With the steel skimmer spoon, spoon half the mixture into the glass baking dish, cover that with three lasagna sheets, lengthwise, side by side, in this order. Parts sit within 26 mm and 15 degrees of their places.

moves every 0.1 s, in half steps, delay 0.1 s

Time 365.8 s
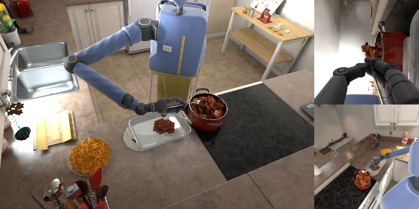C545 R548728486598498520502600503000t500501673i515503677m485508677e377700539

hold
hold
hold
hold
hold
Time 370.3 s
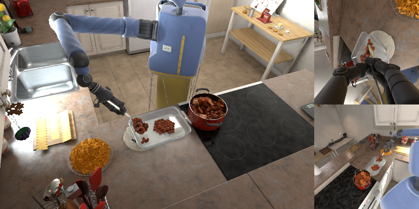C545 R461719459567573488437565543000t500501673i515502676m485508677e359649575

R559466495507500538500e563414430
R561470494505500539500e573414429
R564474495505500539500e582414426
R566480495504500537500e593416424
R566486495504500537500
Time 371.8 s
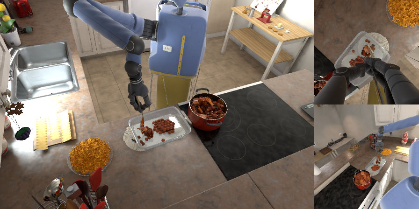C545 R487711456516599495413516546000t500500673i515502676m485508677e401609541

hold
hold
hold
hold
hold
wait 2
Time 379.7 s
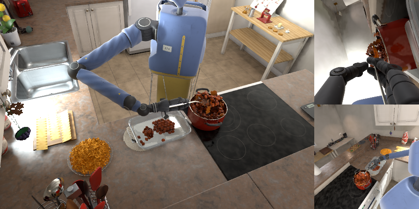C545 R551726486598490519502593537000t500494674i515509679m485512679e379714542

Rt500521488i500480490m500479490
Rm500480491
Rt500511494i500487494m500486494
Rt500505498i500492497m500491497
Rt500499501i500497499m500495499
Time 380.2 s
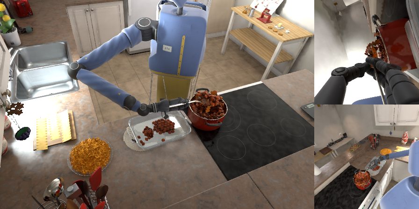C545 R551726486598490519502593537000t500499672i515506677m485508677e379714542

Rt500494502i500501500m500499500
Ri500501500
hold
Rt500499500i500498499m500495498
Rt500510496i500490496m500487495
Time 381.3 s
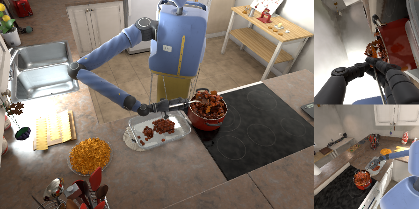C545 R551726486598490519503593537000t500498672i515506678m485508677e379714542

R449494488503506497500t500495502m500499500
R428492482505508496500
R414490476504510494500e458500563
R406490473504510494500t500508496i500492496m500489496e459496565
R402490472504510494500t500518490i500485492m500482492e461498566
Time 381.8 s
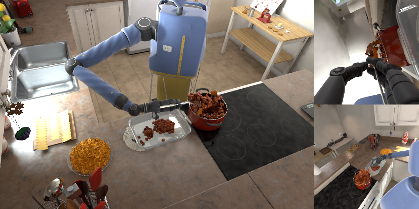C545 R533725481599487511508592539000t500493674i515508679m485511679e369713556

R400490473505512496500t500520488i500481490m500479490e464498567
R399496477504512499500t500512493i500487494m500485493e466494567
R399498482502510499500t500505497i500492497m500490496e467488564
R399502483501508502500t500499500i500497499m500495498
R397504484501508504500t500494502i500502501m500499500
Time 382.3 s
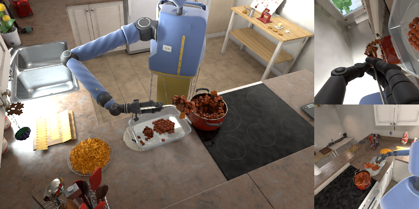C545 R508724474599487502511591541000t500498672i515506678m485508677e361709570

R397504484500508506500m500499500
R400504485500508506500
R403504487500508506500
R403504487500508506500t500509496i500491496m500489495
R402504485500508506500t500519491i500484492m500481491e486480539
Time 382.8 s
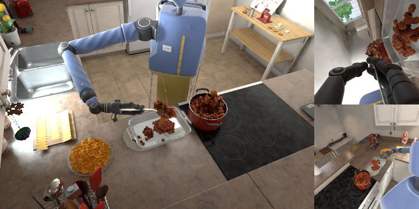C545 R480726470600493494508591540000t500493674i515508679m485511679e354703585

R402504485499508504500t500521489i500481490m500479490e488480534
R406502485501508508500t500515492i500485492m500483492
R413498487501506515500t500508496i500489495m500488495
R439486487501506521500t500502499i500494498m500493497
R476478491501504529500t500496501i500499500m500497499e494462502
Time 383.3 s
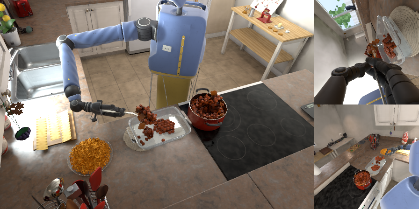C545 R453728466599503487503591540000t500499672i515506678m485508677e350695594

R507470496504502537500t500494502i500501500m500499500e499460490
R523470499505500539500i500501500
R531470498505498539500
R537472498505498539500t500503498i500495498m500493497
R542468499505498539500t500513493i500487494m500485493
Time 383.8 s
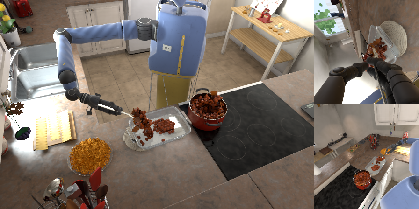C545 R453723464593533485476587543000t500493674i515509679m485512679e350682592

R546464499505498539500t500522488i500480490m500478490
R547458497505500539500t500516492i500484492m500482492
R550456498503500539500t500508496i500489495m500488495
R554458497503498539500t500502499i500494497m500493497e536418433
R558462497505498539500t500497502i500499500m500498500
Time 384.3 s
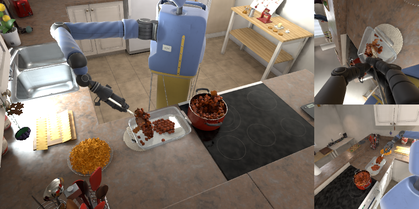C545 R464716463576564487448572546000t500499671i515506677m485508677e355665578

R559464495505500539500t500494502i500501500m500500501
R562468496505500539500t500495502i500501501m500499500
R564476497505500539500
R566480496505500539500
R564486495504500537500t500508496i500492496m500490495e585418421
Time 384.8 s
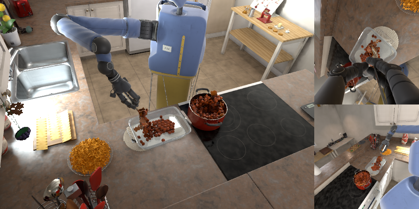C545 R478709461549587489426547548000t500494674i515507679m485510679e370642557

R562490496505498534500t500517490i500485492m500483492e590412429
R552494497503498528500t500520488i500483491m500481491e583420446
R540494499501500523500t500513493i500489494m500487494e567436462
R522496501t500506497i500494497m500493497e542462480
R509498501502500506500t500501500i500499500m500497499
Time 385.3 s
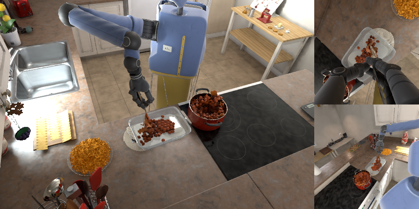C545 R491707460523597492416524549000t500497672i515505677m485506677e392621541

R501498502501500502500t500495502i500503501m500502500
Ri500503501m500501500
Rt500496501
hold
R505496503t500508496i500493497m500491497
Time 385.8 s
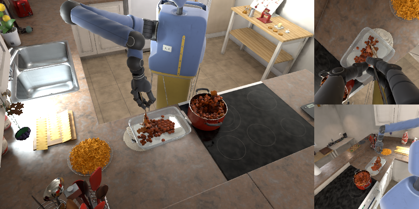C545 R492707460521598493416522549000t500493674i515507678m485509678e395618540

R507496502t500518491i500485493m500484493
Rt500521488i500483491m500481491
R504496501t500513493i500489494m500487494
Rt500506497i500494497m500493497
Rt500501500i500499500m500497499
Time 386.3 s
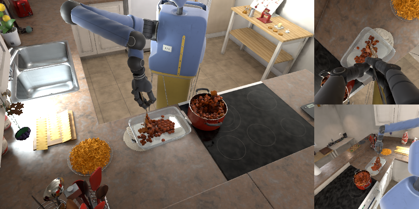C545 R493707460521598493416522549000t500497672i515505677m485506677e395618540

Rt500495502i500503501m500502500
Ri500503501m500501500
hold
Rt500499500i500501500m500498499
Rt500509495i500493496m500490496
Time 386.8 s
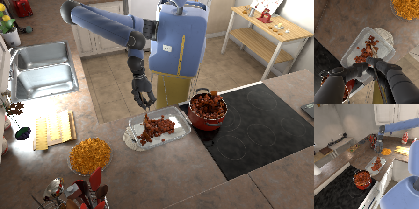C545 R493707460521598493416522549000t500493674i515507678m485509678e395618540

Rt500519490i500485492m500483492
Rt500520489i500483491m500482491
Rt500512494i500489495m500488494
Rt500505498i500494498m500493497
Rt500499500i500498500m500497499
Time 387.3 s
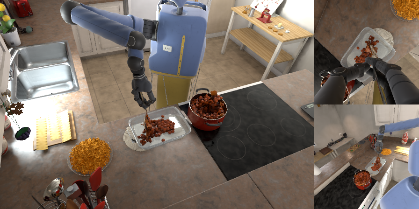C545 R493707460521598493416522549000t500498671i515505677m485507677e395618540

Rt500495502i500502501m500501501
Rt500495502i500502501
hold
hold
Rt500505497i500497498m500494497
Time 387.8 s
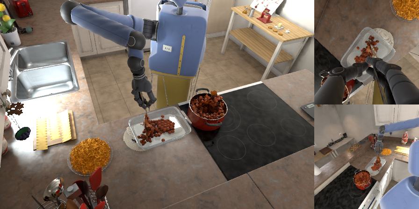C545 R493707460521598493416522549000t500493674i515507678m485509678e395618540

Rt500514492i500489494m500487493
Rt500521488i500483491m500481491
Rt500515492i500488494m500486494
Rt500508496i500493497m500491496
Rt500501499i500498499m500496498
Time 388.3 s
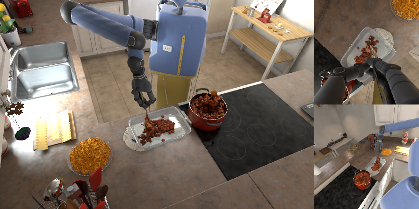C545 R493707460521598493416522549000t500497671i515505677m485506677e395618540

Rt500496501i500502501m500501500
Rt500495502i500503502m500501501
Ri500503501
Rm500499500
Rt500506498i500495498m500493497
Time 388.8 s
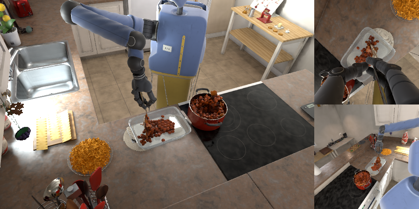C545 R493707460521598493416522549000t500492673i515507678m485509678e395618540

Rt500516493i500487494m500486494
R510482503499496504500t500522488i500482490m500481490e520472502
R522460501502492512500t500516491i500486493m500485493e553430501
R536444500501490510500t500509495i500491495m500490495e558432497
R546438499499490503500t500503498i500496498m500495498
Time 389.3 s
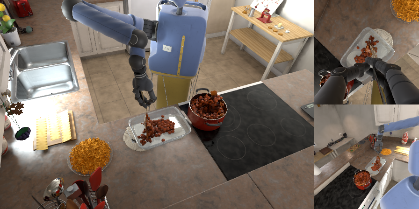C545 R495702459517598494413517546000t500497672i515505677m485506677e404608540

R539446497499492496500t500498501i500501500m500499500
R527460497500496494500t500495502i500503501m500502501
R516478499501498496500m500501500
R511490501
hold
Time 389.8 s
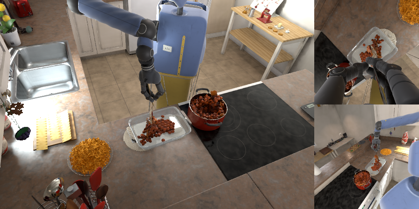C545 R502692459520598495411520542000t500493674i515507678m485509678e407604539

Rt500509496i500493497m500491496
Rt500518490i500485492m500484492
Rt500521488i500483491m500481491
Rt500513493i500488494m500488494
R501496502t500506497i500494497m500493497
